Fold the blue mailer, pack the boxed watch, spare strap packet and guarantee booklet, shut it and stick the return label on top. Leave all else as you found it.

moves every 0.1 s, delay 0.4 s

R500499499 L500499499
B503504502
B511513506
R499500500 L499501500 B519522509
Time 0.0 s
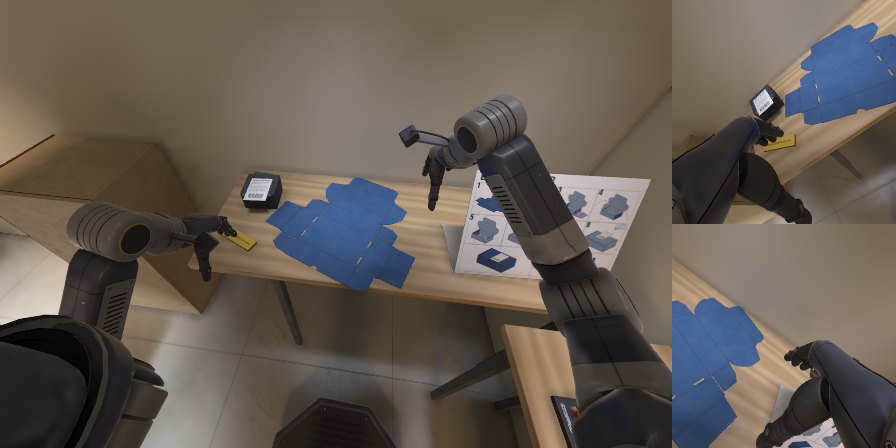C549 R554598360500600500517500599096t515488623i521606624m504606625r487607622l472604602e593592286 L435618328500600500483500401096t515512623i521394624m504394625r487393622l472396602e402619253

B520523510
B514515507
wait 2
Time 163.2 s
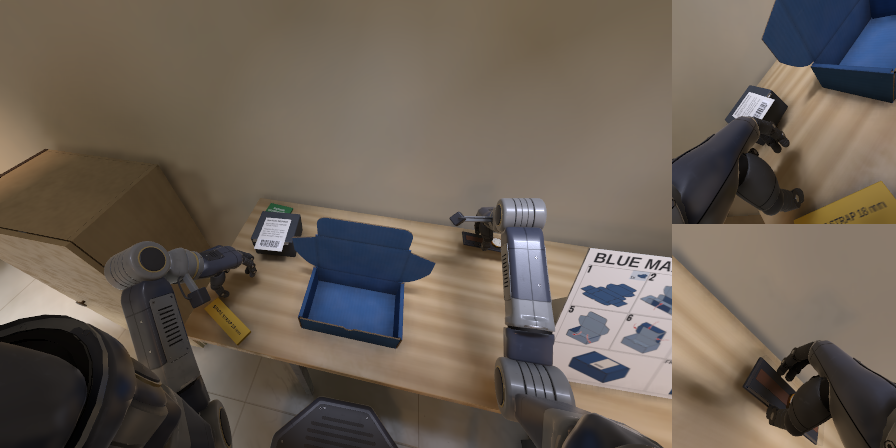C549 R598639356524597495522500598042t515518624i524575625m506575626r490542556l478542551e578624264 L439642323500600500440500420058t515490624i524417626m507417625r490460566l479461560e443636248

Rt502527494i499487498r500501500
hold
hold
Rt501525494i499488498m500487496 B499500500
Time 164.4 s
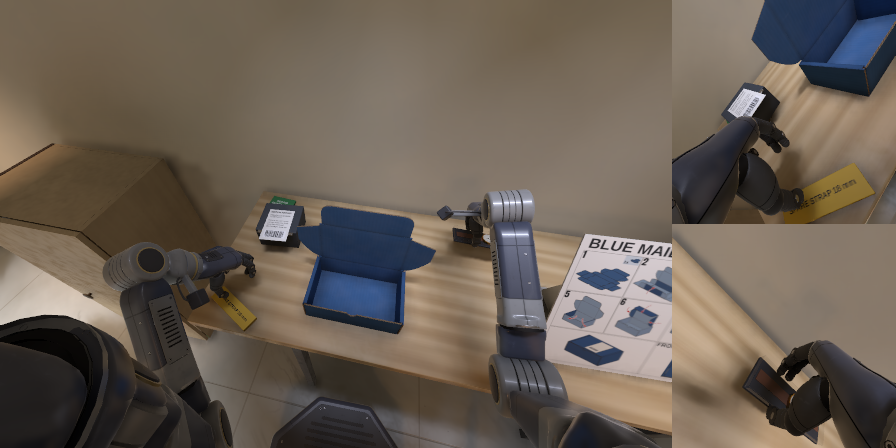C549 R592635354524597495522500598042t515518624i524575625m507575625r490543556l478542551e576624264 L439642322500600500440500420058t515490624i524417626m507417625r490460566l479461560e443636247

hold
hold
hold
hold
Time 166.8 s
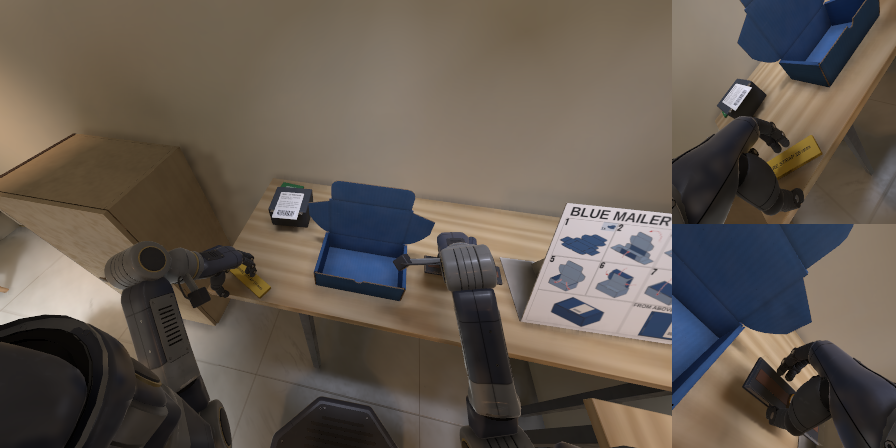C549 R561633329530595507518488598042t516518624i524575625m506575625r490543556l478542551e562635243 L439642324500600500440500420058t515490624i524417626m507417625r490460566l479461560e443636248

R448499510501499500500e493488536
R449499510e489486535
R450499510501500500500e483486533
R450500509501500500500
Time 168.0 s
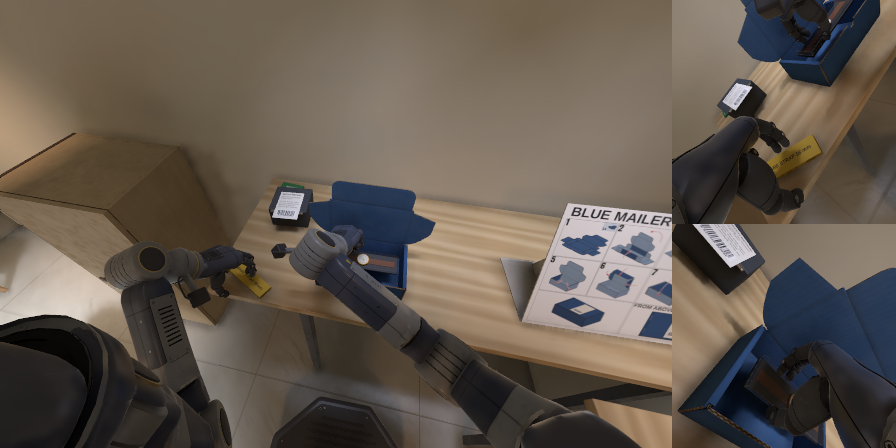C549 R507643341529596501519493598042t516518624i524575625m506575625r490543556l478542551e548623273 L439642323500600500440500420058t515490624i524417626m507417625r490460566l479461560e444636248

R501507498
R501502499500500500500
hold
hold
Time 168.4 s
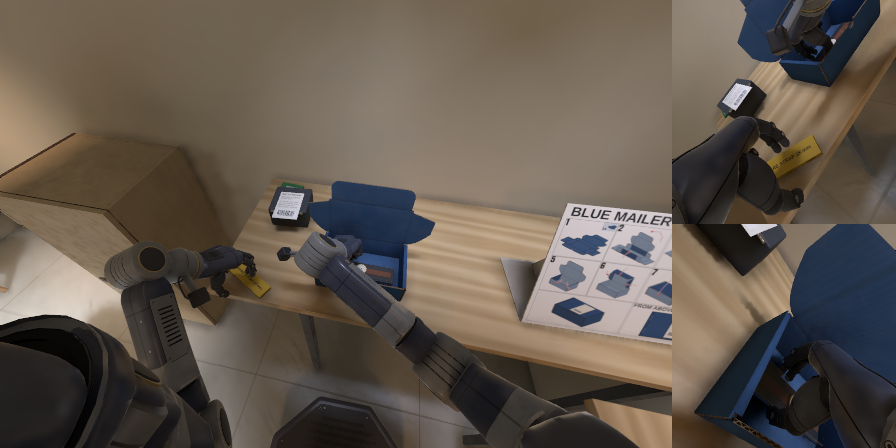C549 R507654341527596494521500598042t516518624i524575625m506575625r490543556l478542551e548624271 L439643323500600500440500420058t515490624i524417626m507417625r490460566l479461560e444636248

hold
Rt502522495i499489498m500488497
Rt501510499i499495500m500495499
Rt500499500i500501500m500501500
Rt500498500i500502500m500502500
Rt500498500i500503500m500503500
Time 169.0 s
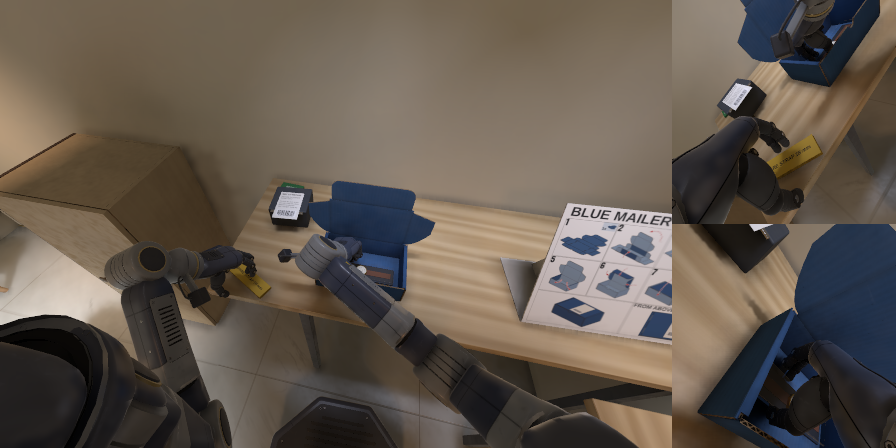C549 R507654341527596494521500598045t516516625i524576626m507577626r490543556l478542551e548625271 L439643323500600500440500420058t515490624i524417626m507417625r490460566l479461560e444636248

Rt500497500i500504500m500504500
Rt500494500i500507500m500505500r500499502l500499502
Rt500496500i500507500r500498506l501497503
Ri500506500r500499504l501498505
Rr500497504l500499503
Rr500498504l500500502
Rl500500502
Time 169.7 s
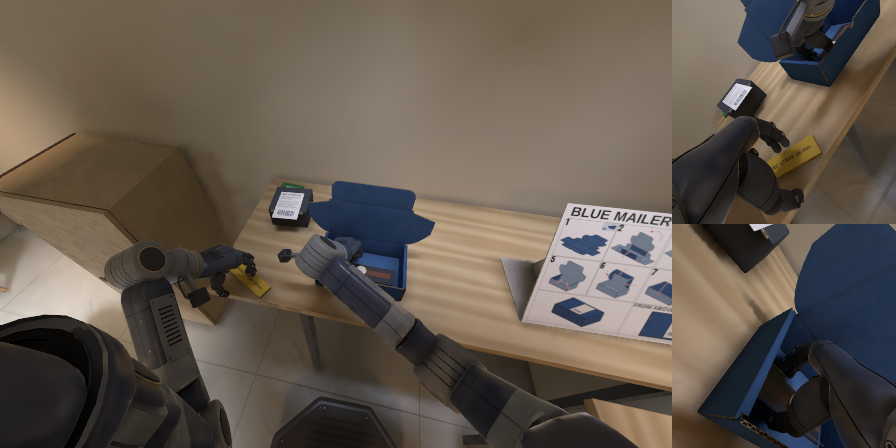C549 R507654341527596494521500598056t516511625i524583626m507582626r490542558l478540553e548625271 L439642323500600500440500420058t515490624i524417626m507417625r490460566l479461560e443636248

hold
Ri500499500r500500502l501500502
hold
Rr500501501l500500502
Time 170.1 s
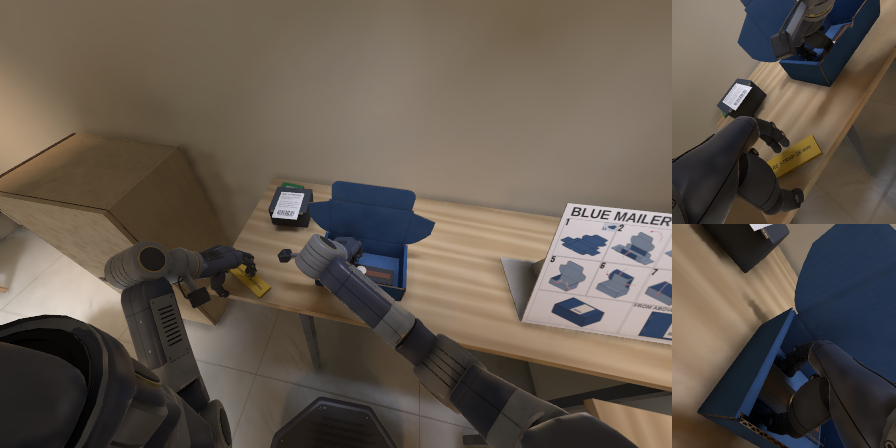C549 R507654341527596494521500598058t516511625i524586626m507583626r490539564l478539557e548625271 L439642323500600500440500420058t515490624i524417626m507417625r490460566l479461560e444636248

Ri500498500
Rl500500501
R502499499
hold
Ri500498500
hold
Ri500499500
R500498499
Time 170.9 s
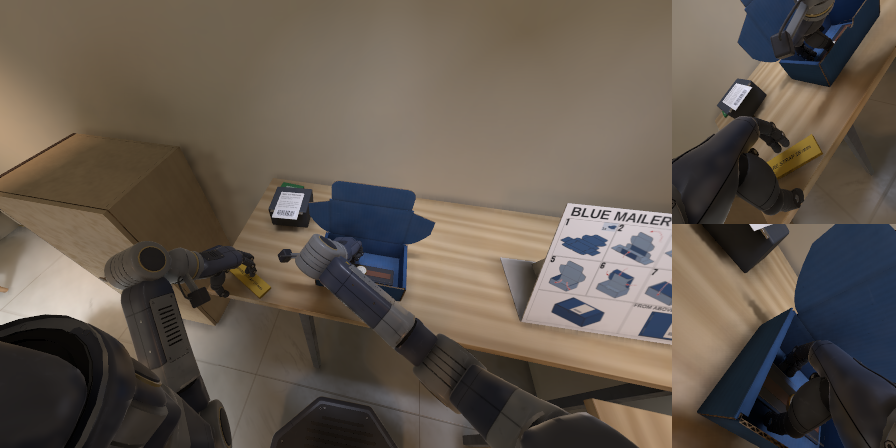C549 R507654341527596494521500598057t516511625i523584626m507583626r490540566l479539559e548625271 L439642323500600500440500420058t515490624i524417626m507417625r490460566l479461560e444636248

R500494498502500500500
R500486498504499499500
R500476497506498498500
R502469496508497499500t499501500
R507469494508497500500
R516474492507497501500m500499500e514504493
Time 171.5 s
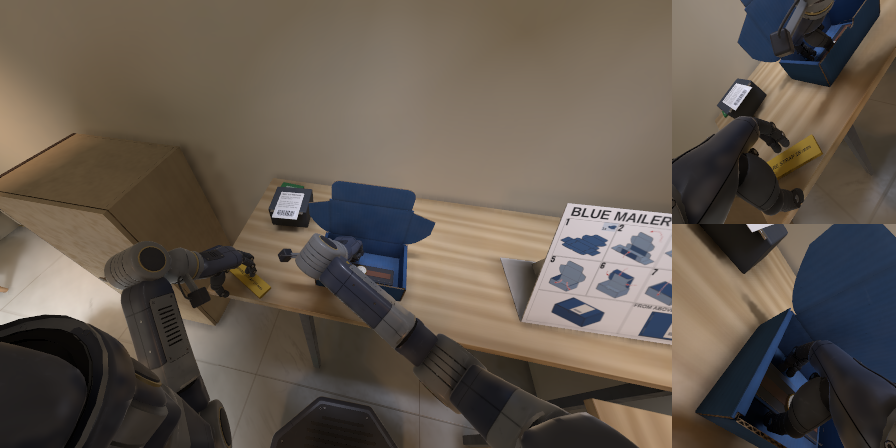C549 R507653341527596495521499598056t516511625i523582626m507583626r490540566l479539559e548625271 L439642323500600500440500420058t515490624i524417626m507417625r490460566l479461560e444636248

R529483491504496504500t500505500i500497500m500496499r500500499l500500499
R541491489502495506500t501500500i501500500m500499500r500500501l501500500 L501500500
R548496487500495507500t501508499i500496500m500495499r500500499l500500499 L502502505500501500500
R550498487499495508500t500500499i500499500m499500500r500500501l500500501 L502504511500502500500
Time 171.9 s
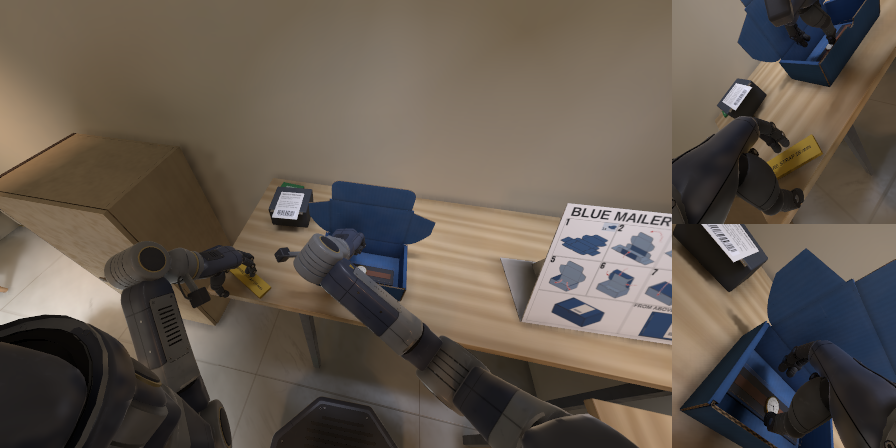C549 R509640340528596508516487598056t515511625i523582626m507583626r490540566l479539559e552626269 L439643323500600500440500420058t515490624i524417626m507417625r490460566l479461560e444636248

R551499488500495509500t500507499i499496499m500496499r500500499l500500499 L502507518500503500500
R551499488500495509500t499499500i500499500m500500501r500500501l500500501 L502509521500503500500
R550500488499494507500t500505500i500498500m500497500r500500499l501500500 L502507517501502501500
R549500488499493506500t500499500m500500501r500500501l500500501 L502504511501501501500
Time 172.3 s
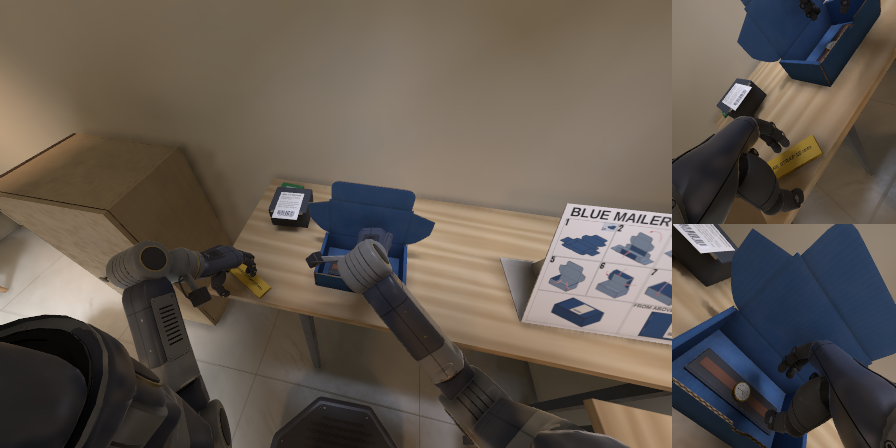C549 R527636335518598512510486598048t516516624i524580626m507579625r490540566l479539559e560633252 L439644325501600500439500421058t515490624i524417626m507417625r490460566l479461560e441636249

R549500489500490504500t500499501m500499500
R547501490501487502500 L501500500
R542502491501486501500
R534502493501487501500
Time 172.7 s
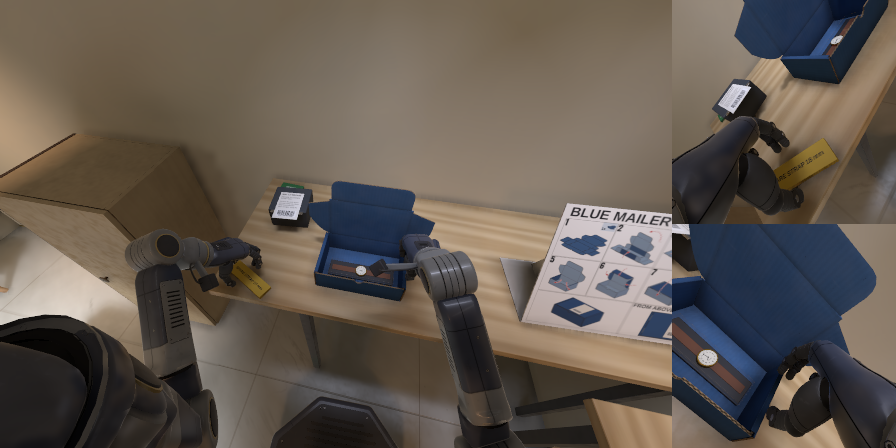C549 R549636330504599512503488599044t515518624i524578625m506577625r490540566l479539559e559636237 L440647333500600500436500423058t515490624i524417626m507417625r490460566l479461560e436635253

R523501495500491500500
R513500497500495499500
R505500498
R501500498500499500500
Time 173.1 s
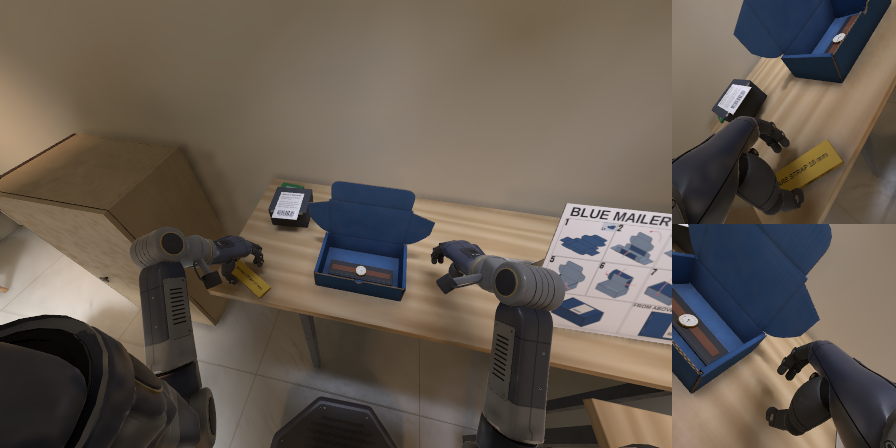C549 R566637327498599514487486598045t515517625i523577625m506577625r490540566l478539560e559636235 L440647334500600500436500423058t515490624i524417626m507417625r490460566l479461560e436635253

hold
hold
hold
hold
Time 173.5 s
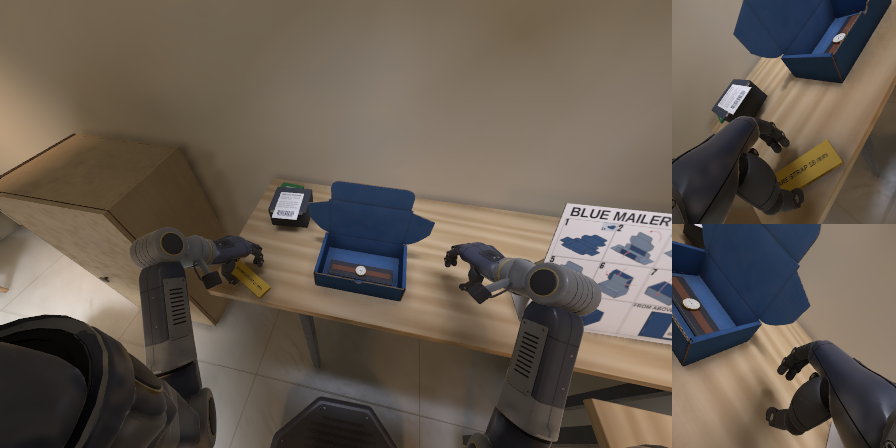C549 R573637325497599514478486597045t515517625i523577625m506577625r490540566l478539560e561636237 L440647334500600500436500423058t515490624i524417626m507417625r490460566l479461560e436635253

R499500500
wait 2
L500507499i500501500
L499515499500499500500t500498500i500500499
L499517500i500502500m500501500
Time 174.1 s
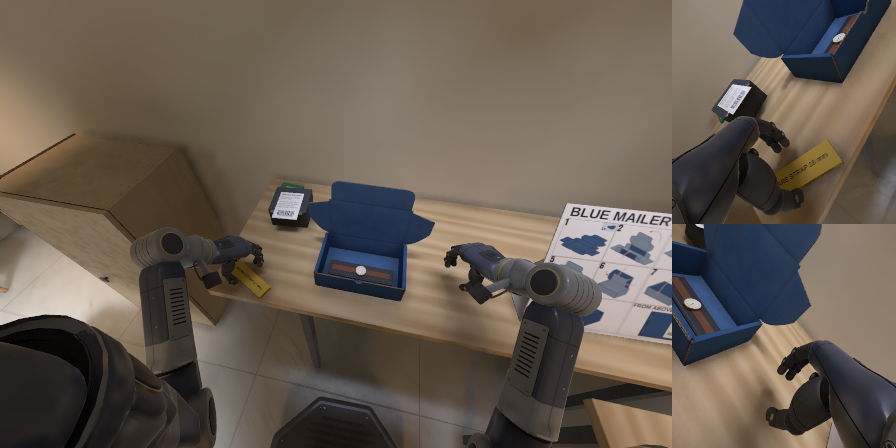C549 R573637326497599514478486596045t515517625i523577625m506577625r490540566l478539560e561636237 L440647334500600500436500423058t515490624i524417626m507417625r490460566l479461560e436635253

L500514500t500499500i500500499
L500511499t500495500i500502500m499503500r500500499
L500507499t500499500i500501500m500501500
L500503499
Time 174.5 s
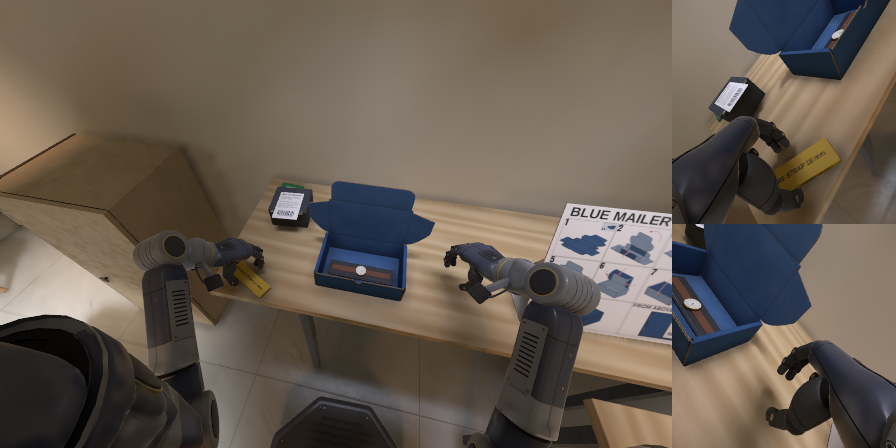C549 R573637326497599514478486596045t515517625i523577625m506577625r490540566l478539560e561636237 L440652334500600500437500423057t515489624i524417625m507417625r490460566l479461560e439636251

Lt500502500m500499500
hold
Lt500497500i500504500m500504500
Lt500489500i500512500m500512500
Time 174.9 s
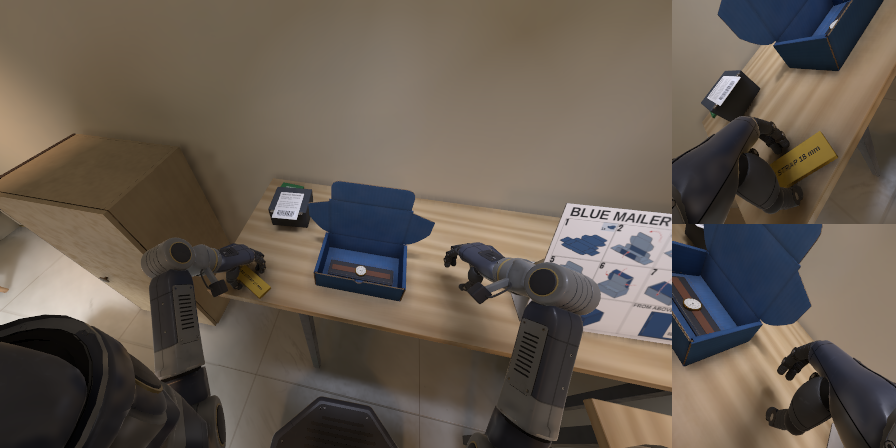C549 R573637326497599514478486596045t515517625i523577625m506577625r490540566l478539560e561636237 L440656335500600500437500423052t515486624i524419625m506419625r490460566l479461560e441636250

hold
Lt500489500i500511500m500506500
Lt501486497i499504499m500505498r500500499l500499499
Lt503472492i499510497m499511496r500500497l501500497
Lt504461485i498516495m499517493
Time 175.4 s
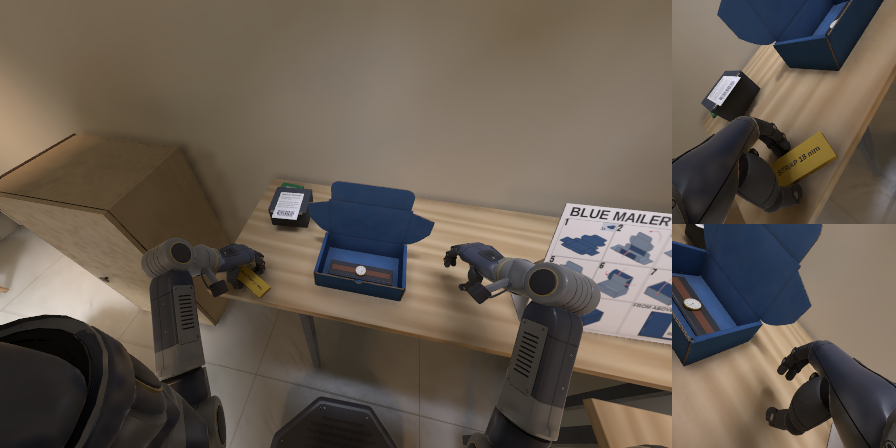C549 R573637326497599514478486596045t515517625i523577625m506577625r490540566l478539560e561636237 L440656334500600500437500423042t515483625i524425625m506426625r490460566l479461560e441636250

Lt504464486i498517495r500500497l501499497
Lt504463486i498520495m499520493r500500497l501499497
Lt503464487
Lt503466488i498518495m500519493r500500497l500500498
Lt502470490i498515496m500516494r500500497l500500498
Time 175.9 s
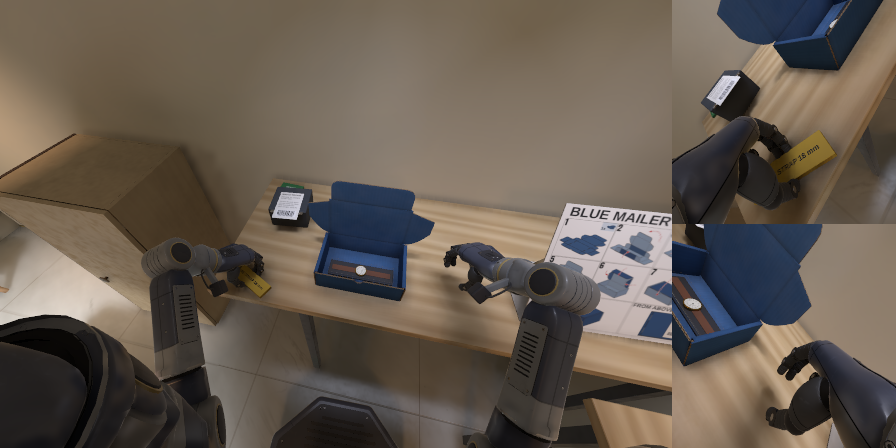C549 R573637326497599514478486596045t515517625i523577625m506577625r490540566l478539560e561636237 L440656334499600500437500423033t515477624i524429625m506429625r490460563l479461557e441636250

L500496499t502473492i499513497m500513496l500500498
L500489499t502476493i499512497m499512496r500499498l500499498
L504480502t502478494i499511497
L510473505t501479494m500512496r500499498
L516471509t501479495i499510498r499499499l500499499
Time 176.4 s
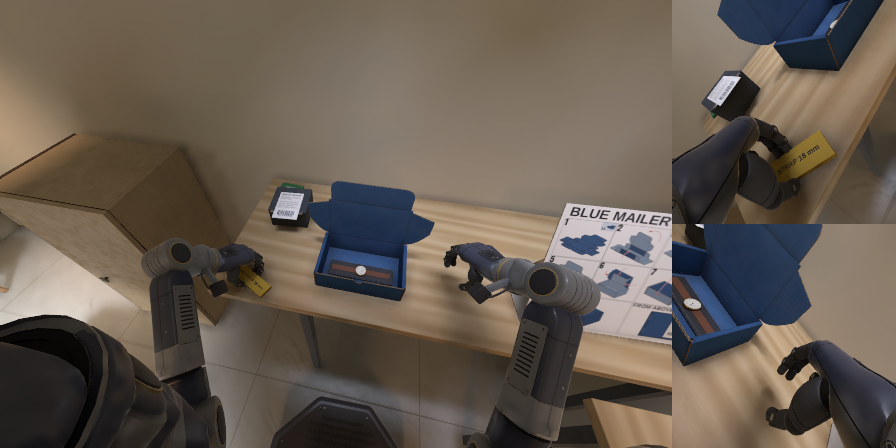C549 R573637326497599514478486596045t515517625i523577625m506577625r490540566l478539560e561636237 L440656334500600500437500423033t515478624i523429625m506429625r490460559l479460553e440636250

L519473511500500499500t501478494i499511498
L516480509t502474492i498512497m499513495r499499499
L510487505r500498499
L504494502
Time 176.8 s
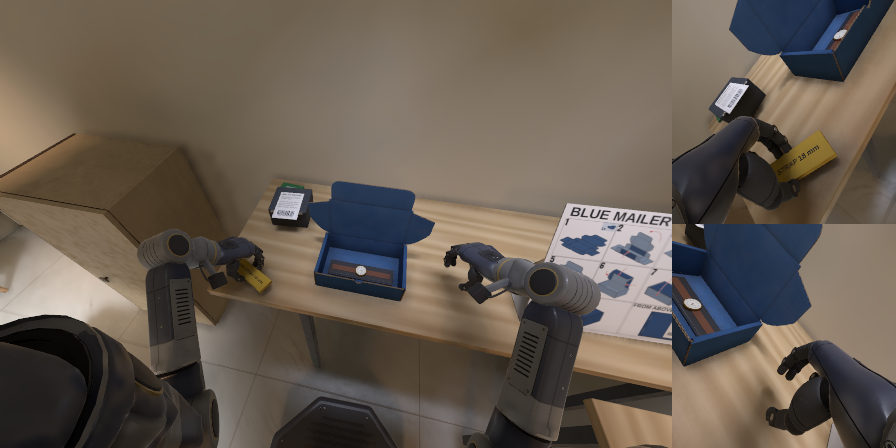C549 R573637326497599514478486596045t515517625i523577625m506577625r490540566l478539560e561636237 L443646336499600500437500423034t515478624i524429625m506429625r490459557l479459552e435635255

L501498500t503472492i499513497m499514495
hold
Lt503471491
L501500499t502472492m500514495
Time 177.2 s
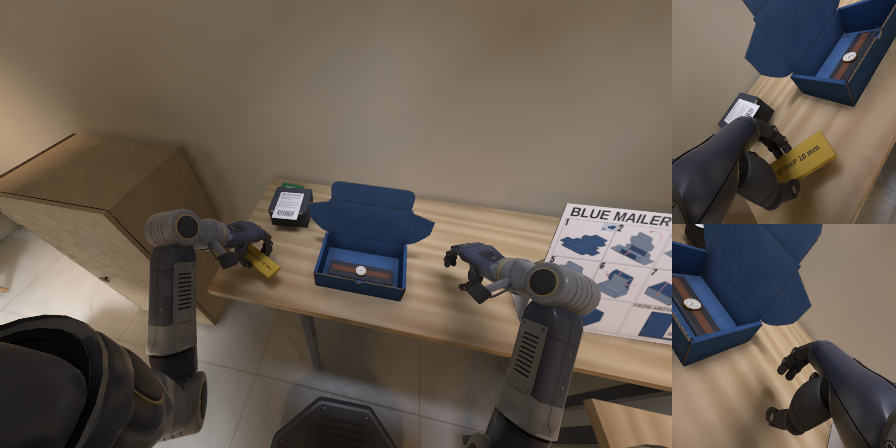C549 R573637326497599514478486596045t515517625i523577625m506577625r490540566l478539560e561636237 L449639340500600500437500423034t515478624i523429625m506429625r490457556l478458551e430633260

L505499500501498500500
L512498502501496500500e500501500
L523497505501492500500t502473492m500513495e502501502
L533495507502488499500e506501504
L542494508502485499500t502474493i499512497
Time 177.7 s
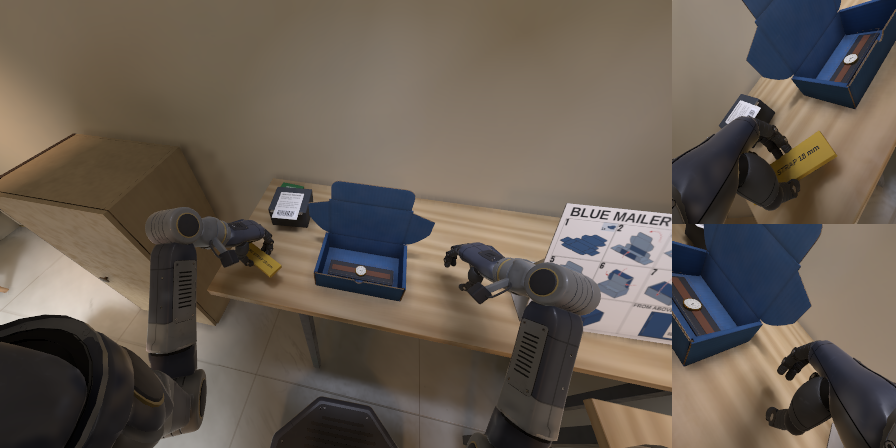C549 R573637326497599514478486596045t515517625i523577625m506577625r490540566l478539560e561636237 L449639340500600500437500422034t515478624i524429625m506430625r490457556l478458551e431633260

L547494508502484499500
L550495505502486499500
L550497500502489499500
L550498495502491499500
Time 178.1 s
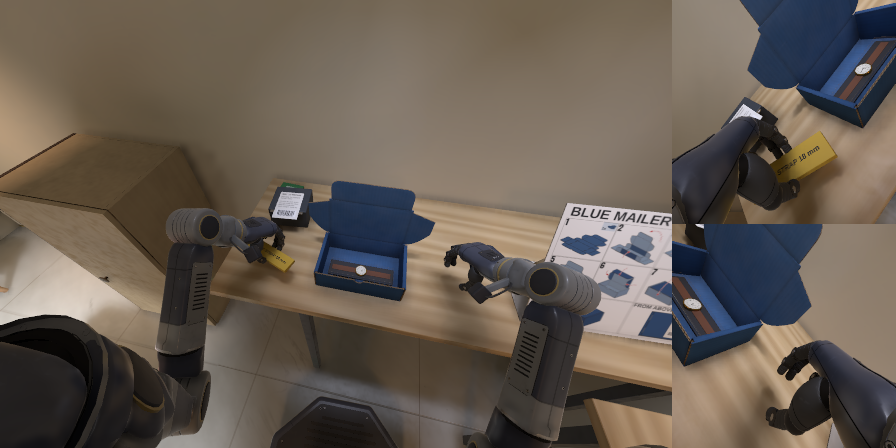C549 R573637326497599514478486596045t515517625i523577625m506577625r490540566l478539560e561636237 L459637343501600502447502416034t514478624i524429625m507429625r490457556l478458551e432633261

L550498491501493499500
L551498489500494500500
L550499489500495500500e514490530
L547502490500495499500e516489527
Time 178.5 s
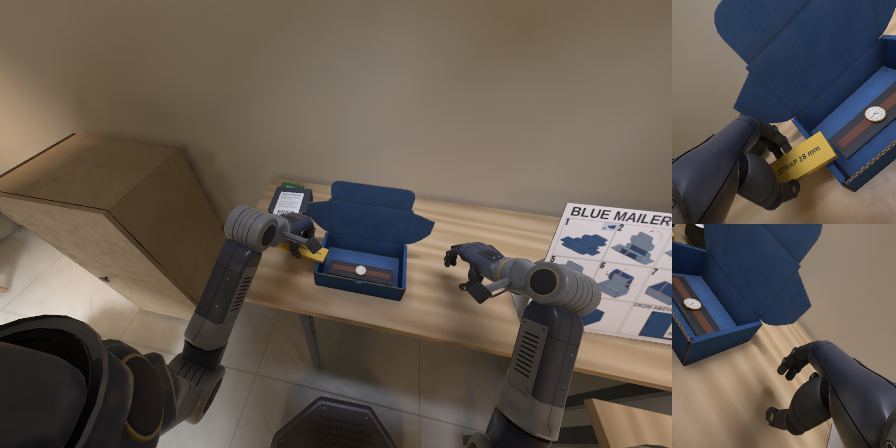C549 R573637326497599514478486596045t515517625i523577625m506577625r490540566l478539560e561636237 L483635345501600505467505406034t514478624i524430625m507430625r490457556l478458551e436632270

L541506491500496499500
L529515494498497500500
L516523498497498500500
L505526500497500500500
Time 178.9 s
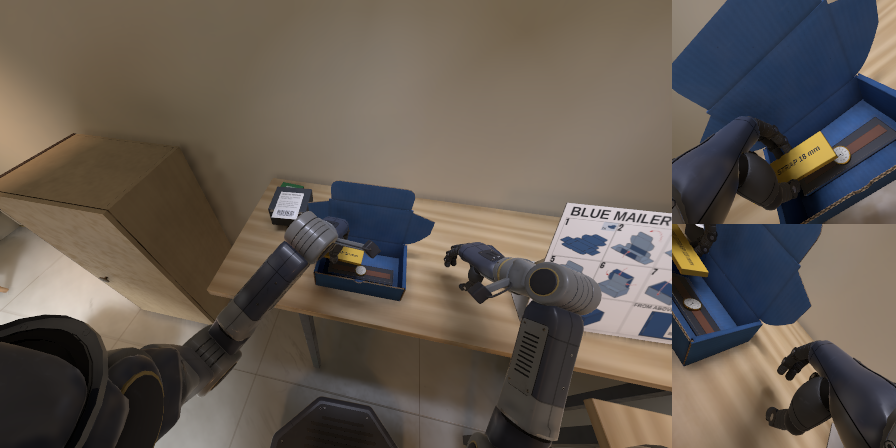C549 R573637326497599514478486596045t515517625i523577625m506577625r490540566l478539560e561636237 L506635341501600505475505403034t514478624i524430625m507430625r490457556l478458551e443628282

L500525500498500500500t503475493i498511497m499512496
L499519501499500500500
L500512500
L500505499
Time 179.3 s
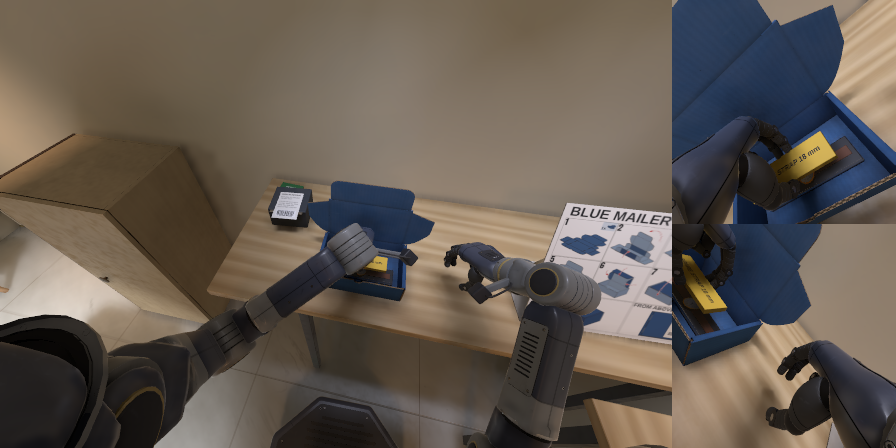C549 R573637325497599514478486596045t515517625i523577625m506577625r490540566l478539560e561636237 L517643339500600502480502402034t514478624i524430625m507430625r490457556l478458551e446628283

Lt502473492i499512497m499513495
hold
L499501499
Lt502479495i499510498m500510497
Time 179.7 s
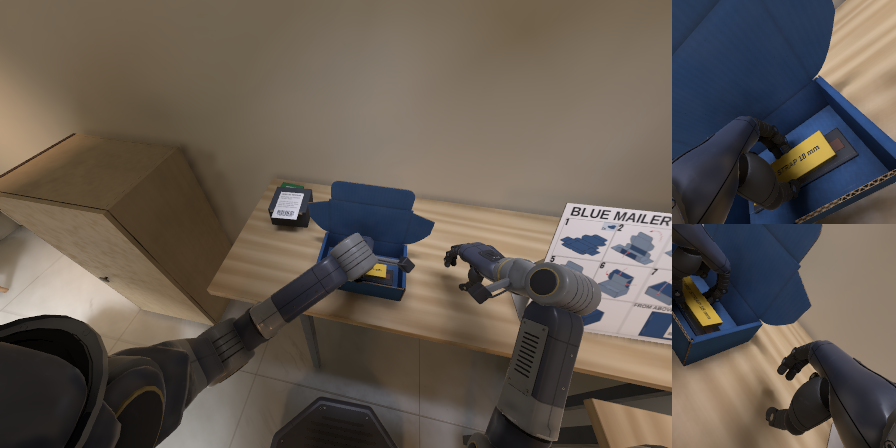C549 R573637325497599514478486596045t515517625i523577625m506577625r490540566l478539560e561636237 L517650339500600500479500402034t515478624i523429625m506430625r490457556l478458551e446629280

Lt501493499i500503499m500504499
Lt500501500i500499500m500499500
Lt500502500i500498500m500498500
Lt500503500i500497500m500497500
Lt500503500i500496500m500496500
Lt500505500i500494500m500493501r500502504l500501504
Lt500503500i500496500m500492501r500501503l500501503
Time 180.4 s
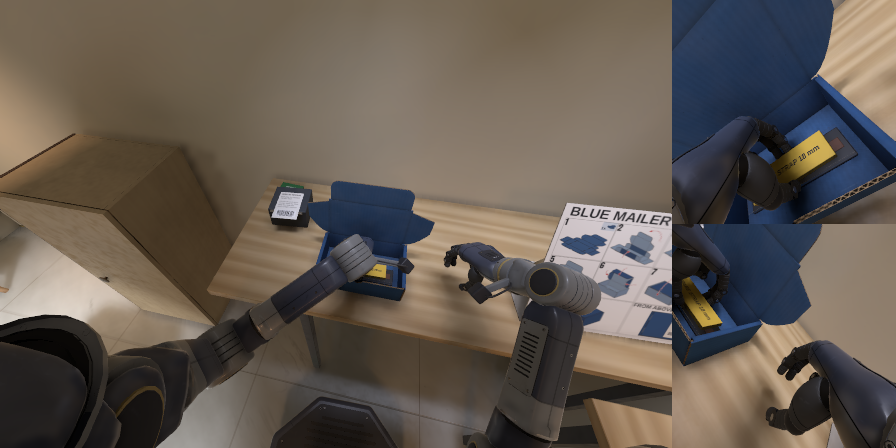C549 R573637326497599514478486596045t515517625i523577625m506577625r490540566l478539560e561636237 L517651339500600500479501402036t515480624i524428625m506429625r490457556l478458551e446629280

Lm500496500r500502507l501502506
Lr500501504l500501503
Lm500501500r500500504l500500503
Lr500500502l500500502
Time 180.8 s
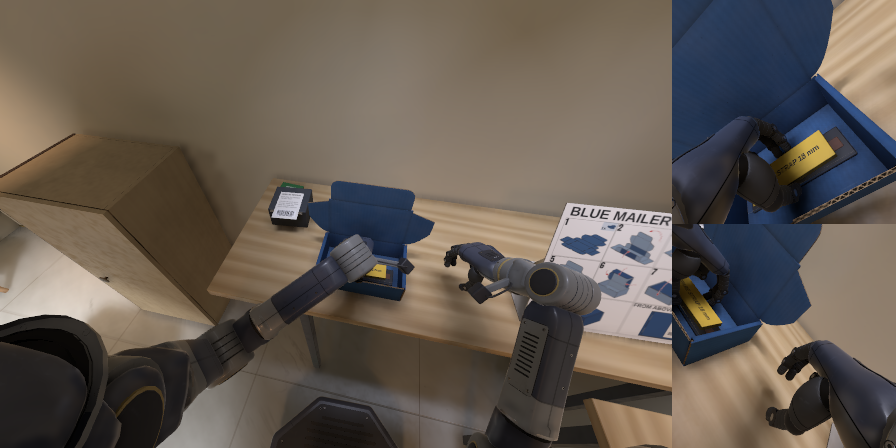C549 R573637326497599514478486596045t515517625i523577625m506577625r490540566l478539560e561636237 L517651339500600500479500402046t515484624i523423625m506423625r490458558l478459553e446629280

Lr500500502
Lr500500502
Lr500500502l501500501
L499498499r500501501
L499494499r500501501
